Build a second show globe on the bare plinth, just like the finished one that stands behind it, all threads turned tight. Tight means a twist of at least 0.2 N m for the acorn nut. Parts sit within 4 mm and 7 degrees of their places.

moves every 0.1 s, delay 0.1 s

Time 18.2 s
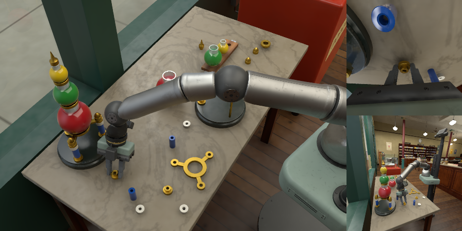C551 R443767404487591461595500469030e533678420

R527461523500492500500
R533467527500491499500
R537471530500490499500
R539474532500489499500
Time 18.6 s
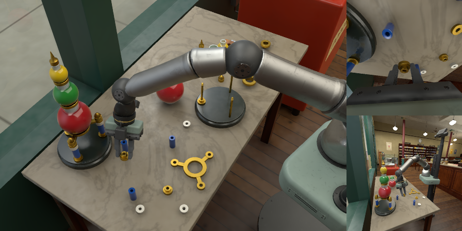C551 R454751413491591460598500480030e541661426

R540478533500488499500
R541481534500487500500
R542482534500487500500
R542483535500487499500
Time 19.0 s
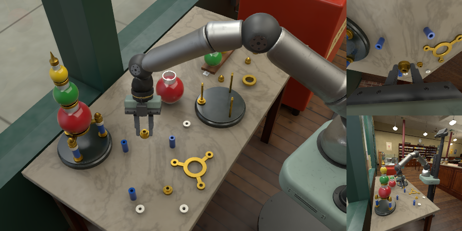C551 R471741427498592460600501498030e551647434

R542485535500487499500
R542487535499486499500
R543488536500486499500e522486518
R543489536500487499500e523487516
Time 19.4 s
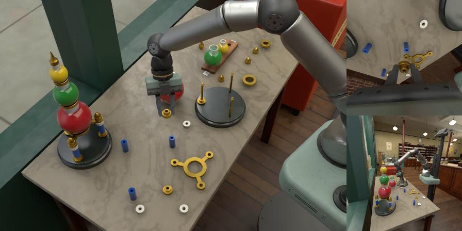C551 R489734442507591460598501518030e561638441

R543490536500487500500
R542492536500487500500
R543493537500487499500
R543494537500487499500
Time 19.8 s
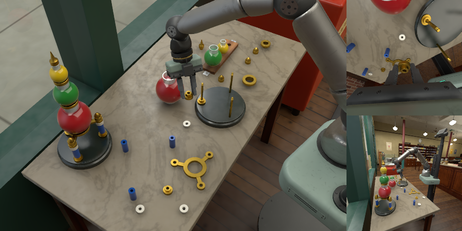C551 R508730458514592462593501537030e572632447

R543495536500488500500
R542497536500489500500
R542499536500490499500
R542501536500490499500
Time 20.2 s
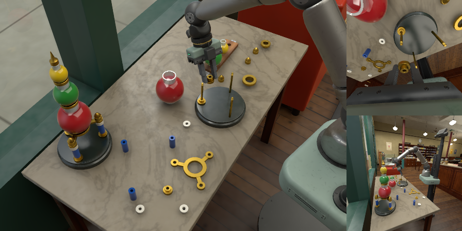C551 R527728474521591465585501553030e580629451

R540506534500491500500
R535510530500493500500
R524514521501495500500
R513515511501497499500
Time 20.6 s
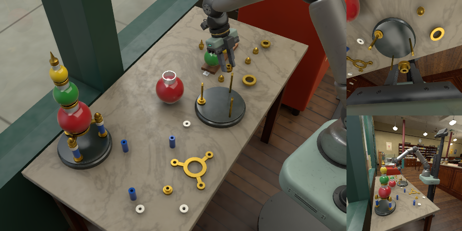C551 R545730489525591468577501564030e586628456

R505512504
R501507502
R500503500
R500501500
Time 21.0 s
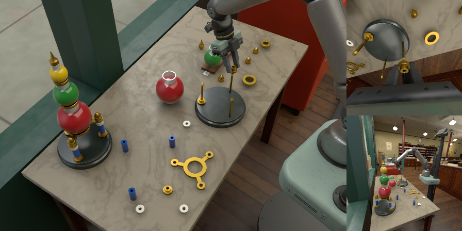C551 R548735492527591470575499566030e586630458

hold
hold
R500504500
R500508500
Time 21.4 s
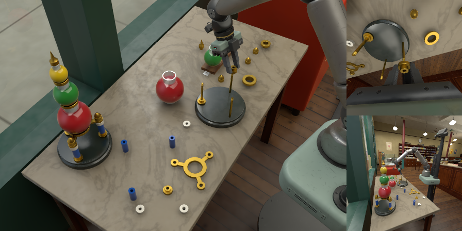C551 R548736492527591470575499566030e586630458

R500510500
R500511500
R500519500
R499528500
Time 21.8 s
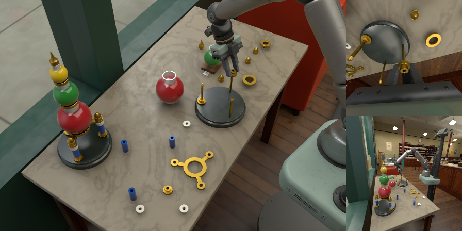C551 R548741492527591470575499566030e584632460

R500536500
R500539500500500501500
R500535500
R500528500
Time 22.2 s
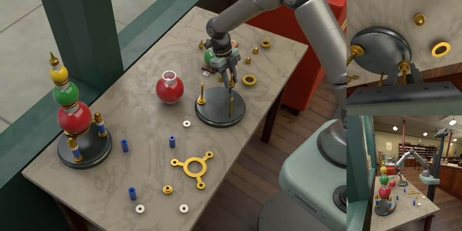C551 R548757492527591469575500566030e580639465

R500519500
R500511500
R500505500
hold
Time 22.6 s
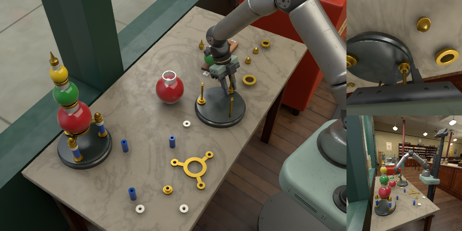C551 R548764492526592470575500566030e577644468

hold
R500500500
hold
hold
hold
R500500500500500500513
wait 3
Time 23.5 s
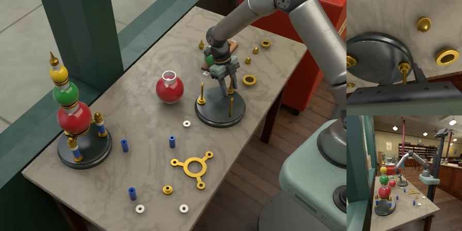C551 R548764492526591470575500566043e577644468

R500496500
R500487500
R500474500
R500459500
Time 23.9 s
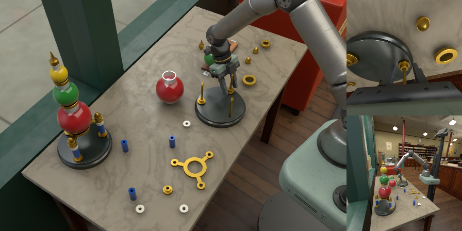C551 R548762492526592470575500566043e578643467

R500451500
R500451500
R498457497
R493466489
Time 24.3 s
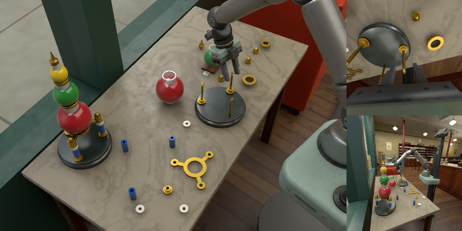C551 R548742492526592470575500566043e584633460

R486476478499499499506
R479484465
R475490456500500500500
R472495453
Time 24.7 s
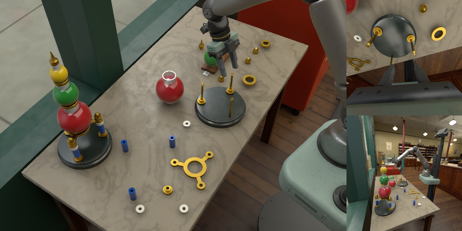C551 R542731483527591469575500566049e585627453

R472499453
R471501453
R472502453
R472505453
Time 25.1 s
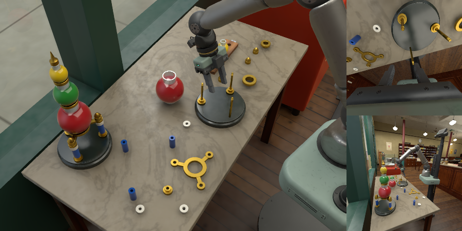C551 R530729462527592470575500566049e581625445

R472506452
R472507453
R472509454
R472511454
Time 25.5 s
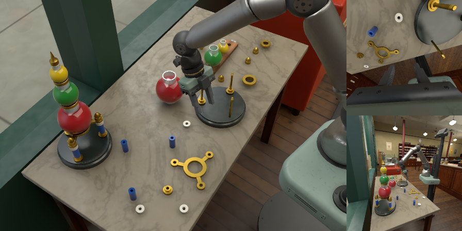C551 R518732441527591470575500566049e574627438

R472512454
R472513454
R473515454
R474517455
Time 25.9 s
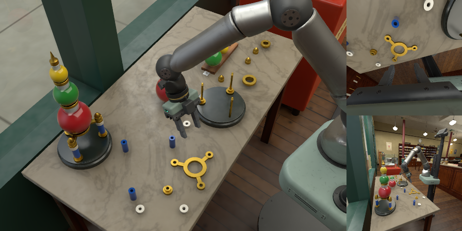C551 R505737420527591470575500566049e564632432

R474520457
R474524458
R477528461
R481532468
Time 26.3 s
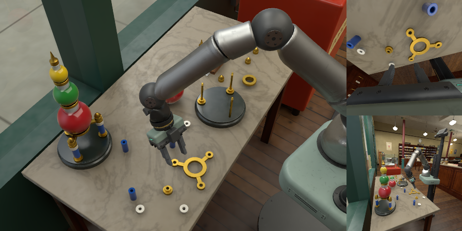C551 R494746401527591470575500566049e552642425

R485533477
R491528487
R497520494
R500512499
